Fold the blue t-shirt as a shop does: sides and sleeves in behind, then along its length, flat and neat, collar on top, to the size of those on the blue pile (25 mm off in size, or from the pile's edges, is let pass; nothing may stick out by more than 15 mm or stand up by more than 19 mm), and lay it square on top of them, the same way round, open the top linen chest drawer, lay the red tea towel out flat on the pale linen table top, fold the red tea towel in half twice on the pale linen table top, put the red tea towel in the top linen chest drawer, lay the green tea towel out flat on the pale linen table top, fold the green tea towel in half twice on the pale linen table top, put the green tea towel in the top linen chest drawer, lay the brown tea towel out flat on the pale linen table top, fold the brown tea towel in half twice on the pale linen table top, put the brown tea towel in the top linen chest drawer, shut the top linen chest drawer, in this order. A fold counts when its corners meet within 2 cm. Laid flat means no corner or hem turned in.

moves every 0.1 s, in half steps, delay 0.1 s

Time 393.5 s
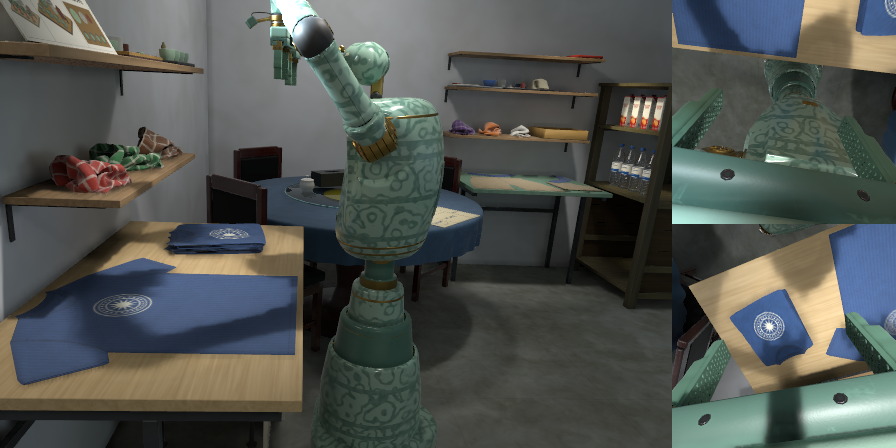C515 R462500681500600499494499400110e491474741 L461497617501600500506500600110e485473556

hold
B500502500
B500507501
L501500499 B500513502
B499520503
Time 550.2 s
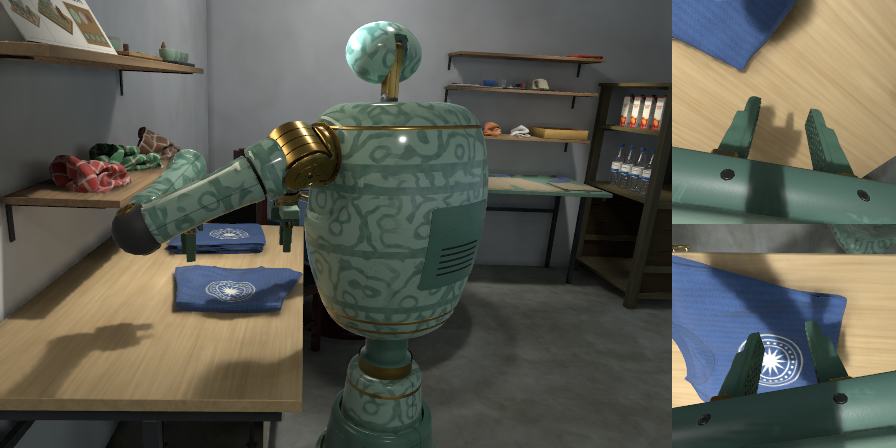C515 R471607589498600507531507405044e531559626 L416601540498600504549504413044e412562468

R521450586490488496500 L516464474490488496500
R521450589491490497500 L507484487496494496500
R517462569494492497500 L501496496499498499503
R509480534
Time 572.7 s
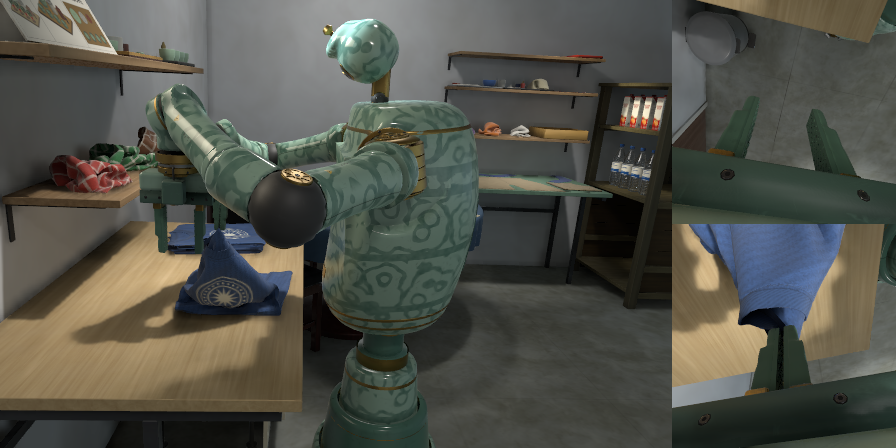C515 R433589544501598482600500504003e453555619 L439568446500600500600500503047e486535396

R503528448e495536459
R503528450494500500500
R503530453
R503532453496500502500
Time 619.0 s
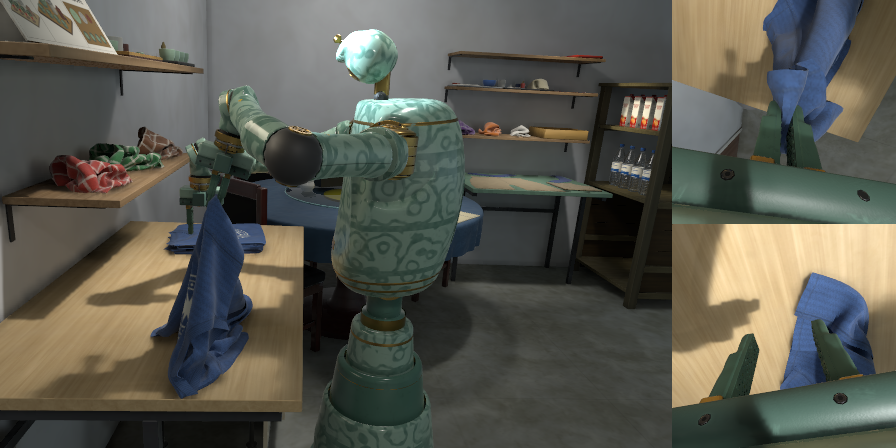C515 R411604590500600500600500503052e453557648 L437566513474597499597526504007e483527451

hold
hold
hold
hold
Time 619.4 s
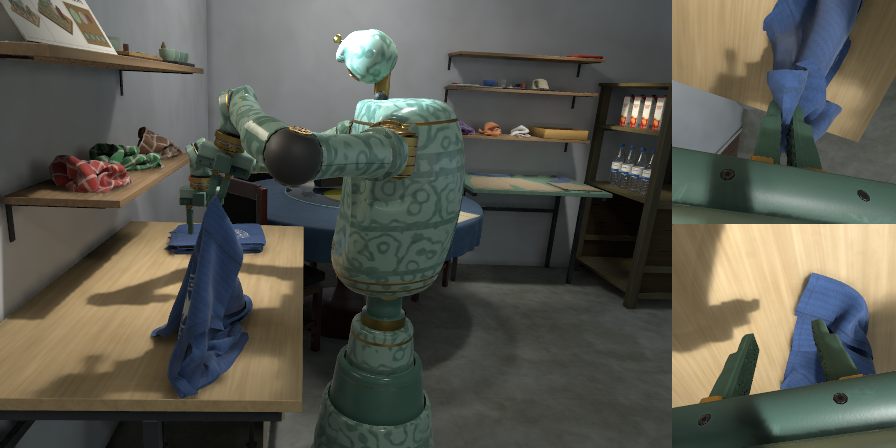C515 R411604590500600500600500503052e453557648 L437566513474597499597526504007e483527451

hold
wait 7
R507504498493500499500 L499476501499500507500
R514510494487500499500 L497454503499500513500
R517512494484502499500 L496442504499500516500
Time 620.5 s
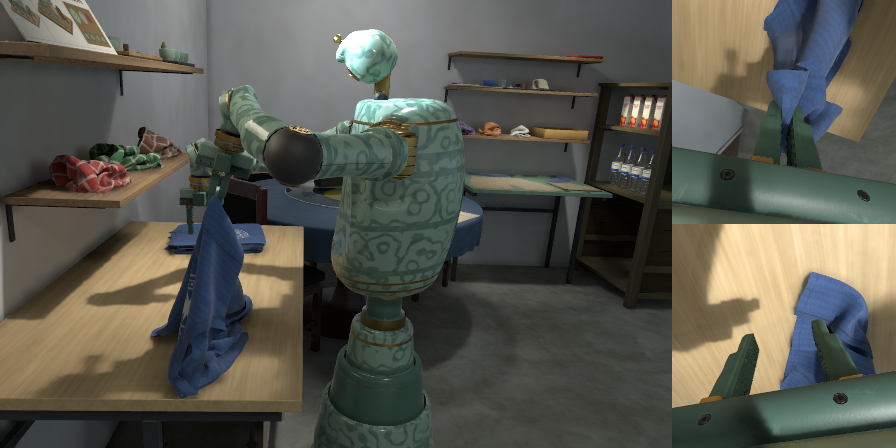C515 R412604589500600497600500503052e454559650 L436563513471596499596529504007e483525451

R515510493484502502500 L494442506499500516500
R515510493484502502500 L493444504499500516500
R515512493484502499503 L493444504499500516500
R515512493484502499500 L494444503499500516500
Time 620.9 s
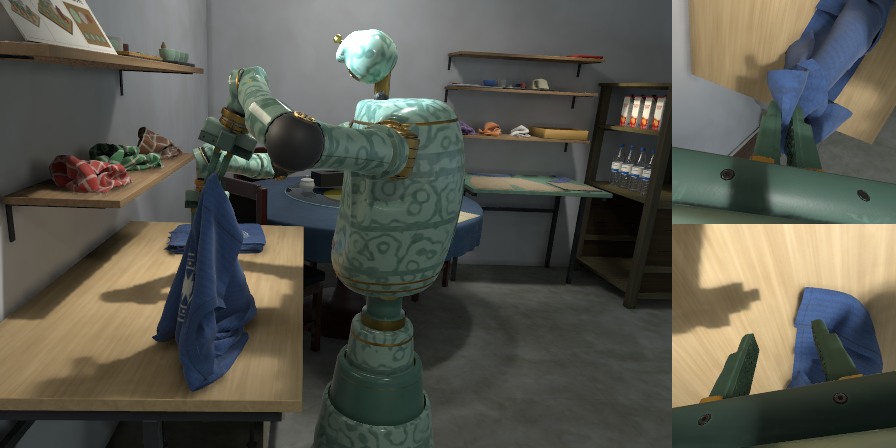C515 R415607588500599486600501502052e457564654 L435551514461592498592539504007e484519451

R517510494484502499500 L496442504499500516500
R517510494486502500500 L494444506499500516500
R515510493484502502500 L493444504499500516500
R515510493483502500500 L493444504500500514500
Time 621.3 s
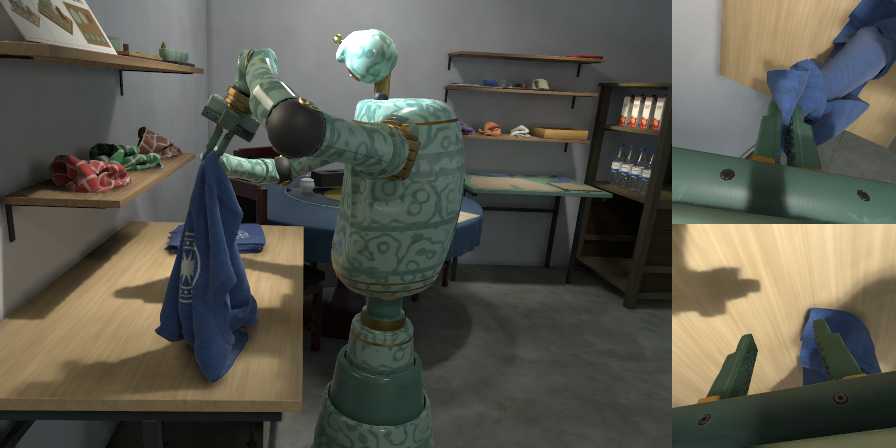C515 R419610586500597476600500500055e461569658 L433539515451587498587549503007e484514452

R515510493484502499500 L496442504500500514500
R515510493486502500500 L496444504499500516500
R515510493486502500503 L496444504499500516500
R515510493486502500500 L494444503499500516500
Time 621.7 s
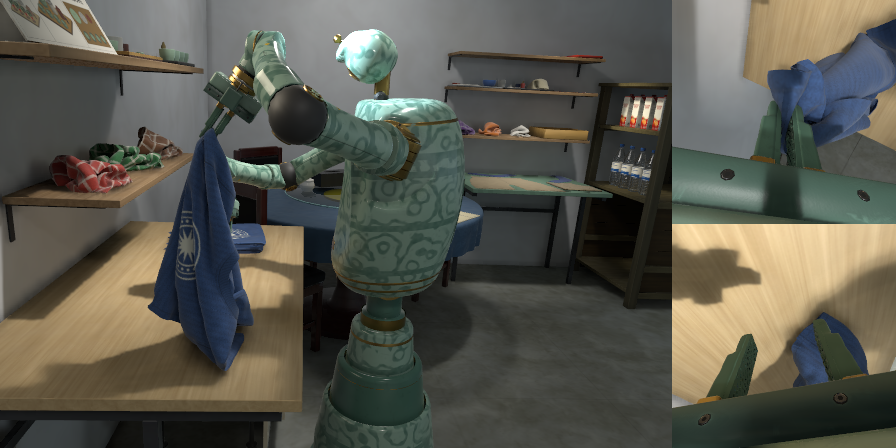C515 R422612585499594465600501499055e466574661 L432528516442581498581558503007e484509453

R517512494484502499500 L493442504499500516500e495486509
R517510494483502500500 L494442506499500516500e495486509
R515510493483502500500 L496442504500500517500
R514510494486502500500 L496442504500500517500
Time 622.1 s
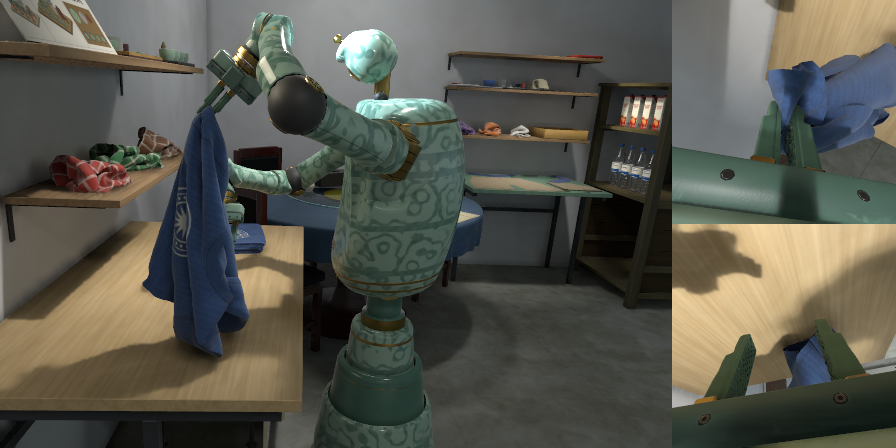C515 R425614583499589454600500497058e471579664 L430516517433575498575567503007e484505455

R515510493486502500503 L496442504499500516500
R515510493484504502500 L494442503499500516500
R514508494486502500500 L496446504499500516500
R510504498490500499500 L497466503499500510500
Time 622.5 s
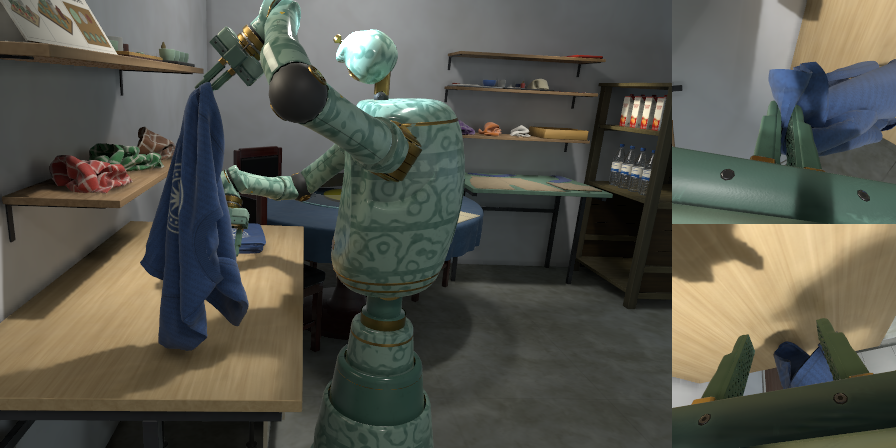C515 R428617582497584445600500495061e476583666 L429504517426567498567574503007e484501457

hold
hold
R501500499
hold
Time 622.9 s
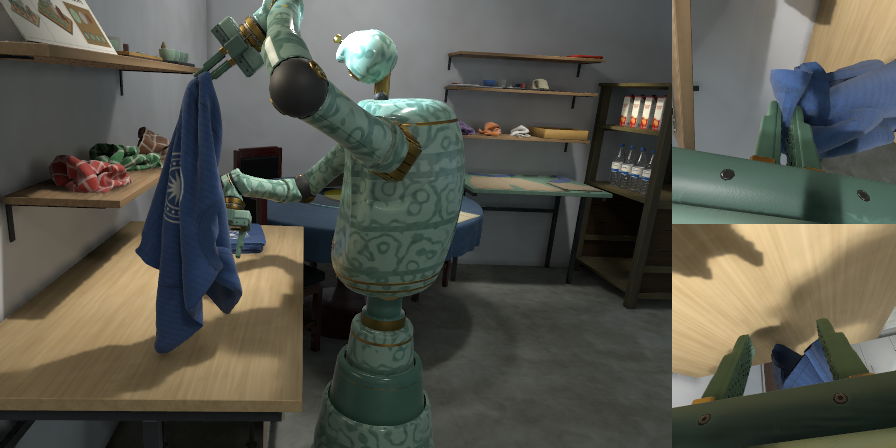C515 R429617581498582443600500495061e477583667 L429501518424565497565576502007e484501458

hold
hold
hold
hold
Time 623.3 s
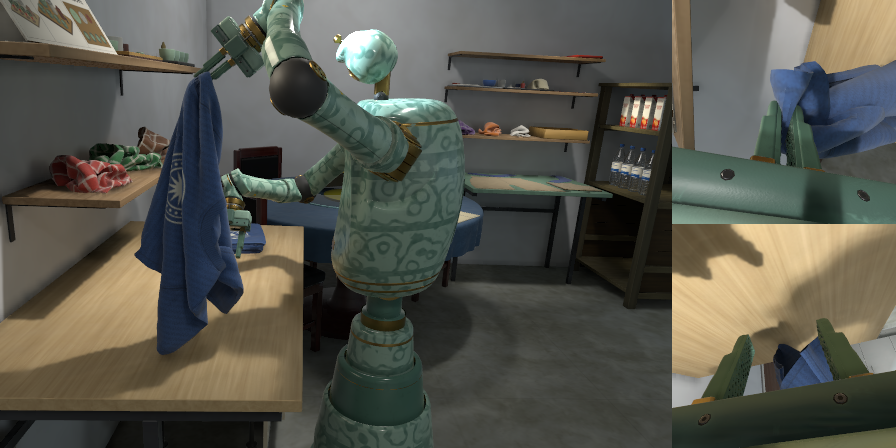C515 R429617581498582443600500495061e477583667 L429501518424565497565576502007e484501458

hold
hold
hold
hold
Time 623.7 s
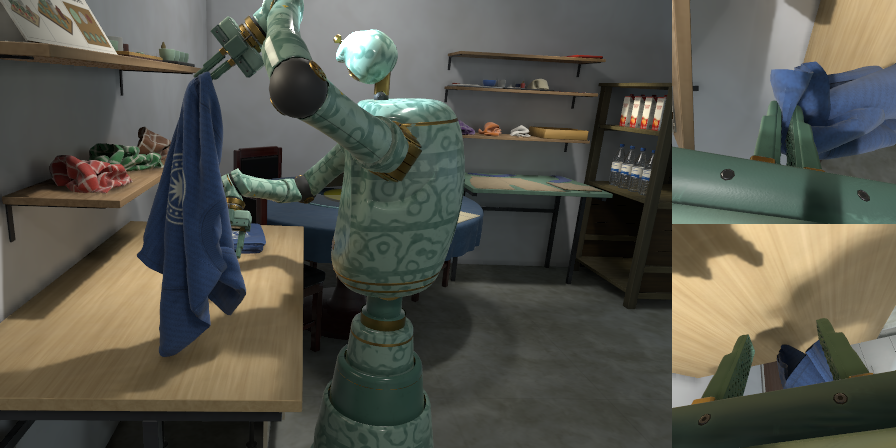C515 R429617581498582443600500495061e477583667 L429501518424565497565576502007e484501458

hold
hold
hold
hold
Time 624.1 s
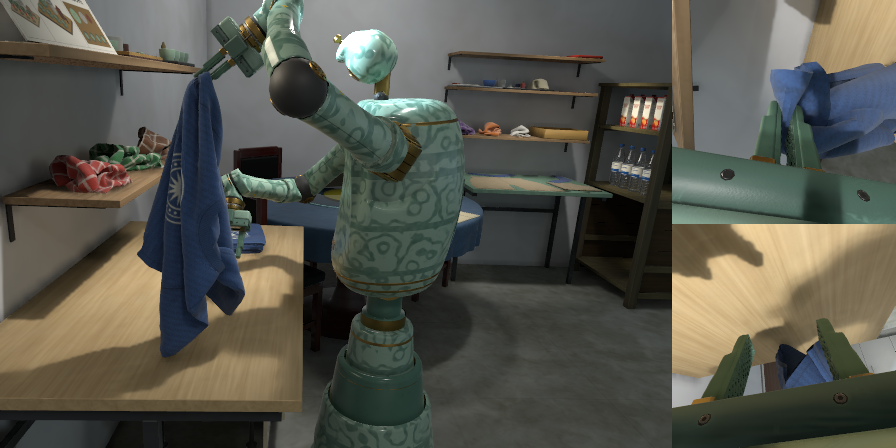C515 R429617581498582443600500495061e477583667 L429501518424565497565576502007e484501458

hold
hold
hold
hold
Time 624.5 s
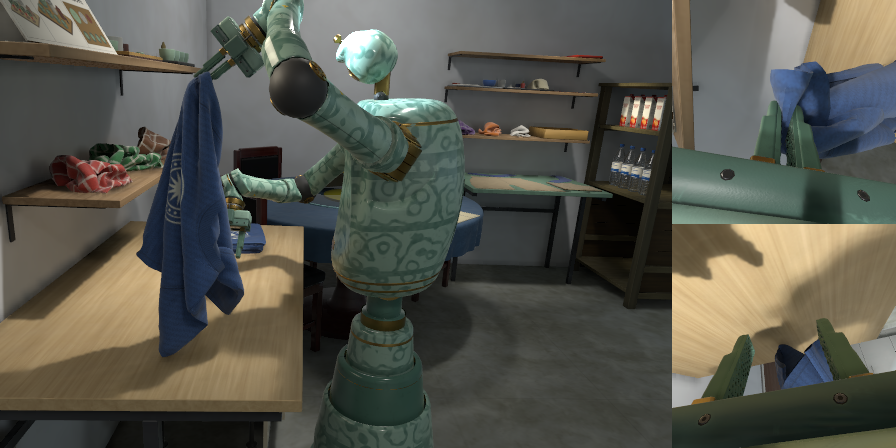C515 R429617581498582443600500495061e477583667 L429501518424565497565576502007e484501458

hold
hold
hold
hold
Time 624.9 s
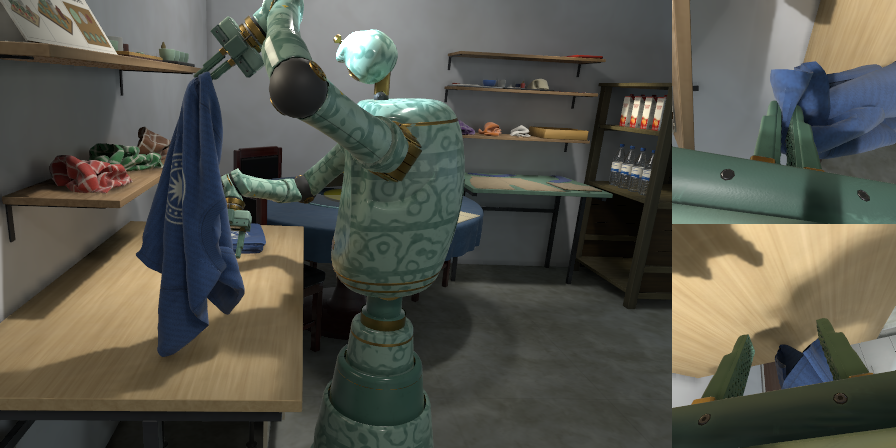C515 R429617581498582443600500495061e477583667 L429501518424565497565576502007e484501458

hold
hold
hold
hold
hold
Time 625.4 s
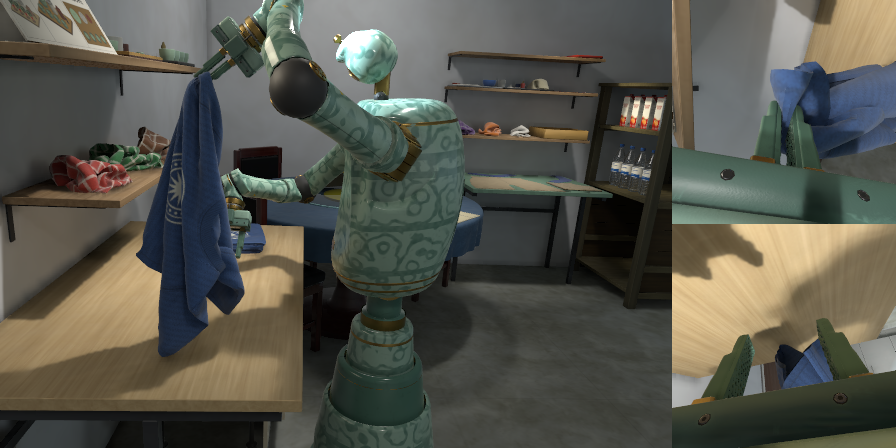C515 R429617581498582443600500495061e477583667 L429501518424565497565576502007e484501458

hold
hold
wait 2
R493488507492500500500
R485476516483500500503
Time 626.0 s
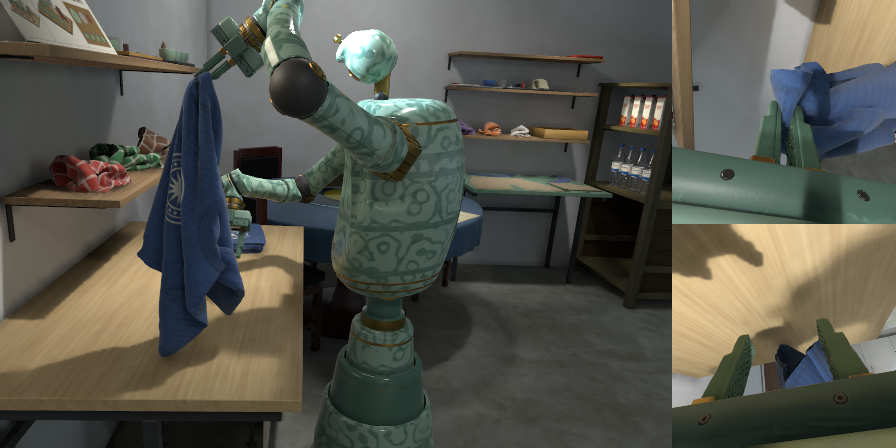C515 R428616582498581441600499496061e477583667 L429501518424565497565576502007e484501458

R481472520479498502500
R481472520479498502500e514506511
R479472519479498502500
R481472517479498502503 L503498500
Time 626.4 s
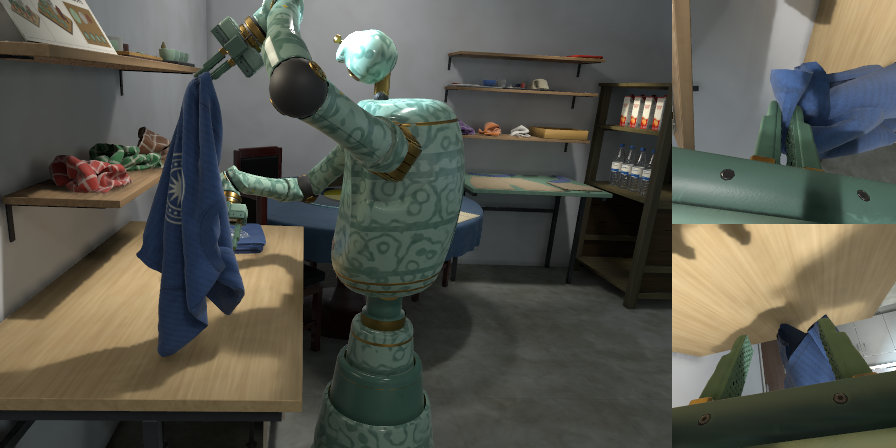C515 R424611586498571429600500497064e480584670 L429501518424565497565576502007e484501458

R481472520477498501500
R481472520479498499500
R481470520479498502500
R481470520479498502503
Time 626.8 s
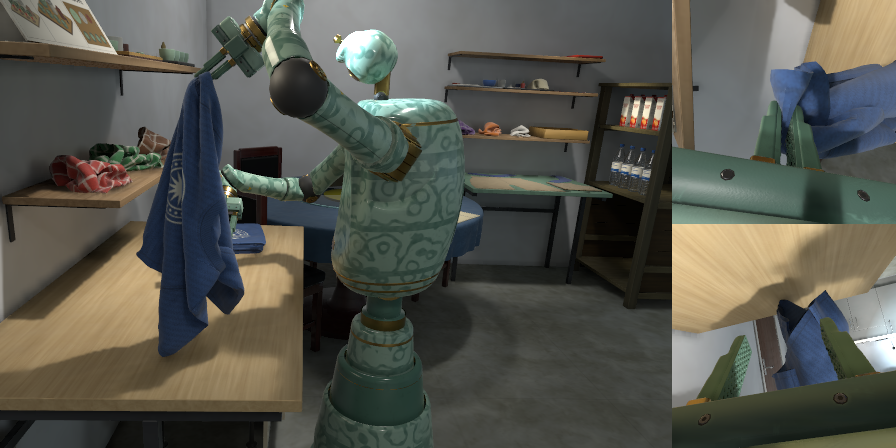C515 R420605590499559419600500498067e481584672 L429501518424565497565576502007e484501458

R481472520477498501500
R482474519480498501500
R490484510489498500500
R497492503
